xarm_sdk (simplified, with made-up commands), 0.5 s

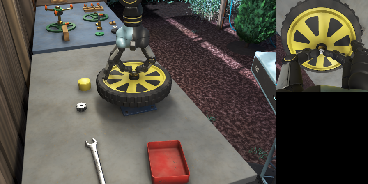R 612 -25 133, 0 0 -100, 100 8 0, 9, tips 0 -19 158, 30 99 175, 0 14 160, -30 95 176. Camera 497 767 563, 10 -83 -54, -99 -12 0
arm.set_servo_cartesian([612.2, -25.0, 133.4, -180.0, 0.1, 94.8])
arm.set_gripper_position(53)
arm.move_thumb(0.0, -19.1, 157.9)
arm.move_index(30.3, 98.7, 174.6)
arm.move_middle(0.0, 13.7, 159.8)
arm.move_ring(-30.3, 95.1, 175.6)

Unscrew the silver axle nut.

arm.set_servo_cartesian([611.0, -22.7, 132.3, -179.8, -0.4, 150.6])
arm.set_gripper_position(0)
arm.move_thumb(0.0, -14.3, 155.6)
arm.move_index(30.3, 95.2, 176.4)
arm.move_middle(0.0, 5.4, 155.5)
arm.move_ring(-30.3, 94.2, 176.6)
